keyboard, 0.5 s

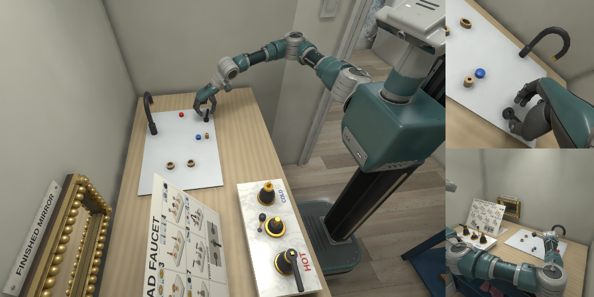R -89 659 831, -1 100 -1, -99 -1 -16, 33, tips 15 23 124, 24 70 125, 7 71 125, -10 41 66, -21 39 60. Base. Camera 717, -2 74 68, 100 2 0

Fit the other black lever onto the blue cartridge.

> a1 f13
